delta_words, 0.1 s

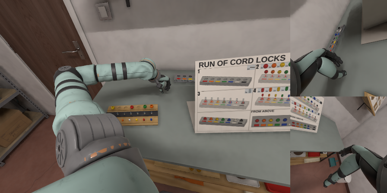R 406 237 -83, 0 100 0, 88 0 47, 81, tips 13 -10 103, 18 89 104, 3 90 105. L 47 450 515, 1 100 -1, -74 0 -68, 21, tips 13 -23 105, 20 -56 106, 6 -55 105. Base. Head 62 39. Camera 515, -9 68 73, 99 13 0

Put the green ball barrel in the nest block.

R left 1 tipaway 0t500500500i500500500 L left 46 near 24 tipaway 0 open 1t500500500m500500500 B500500500 E500500
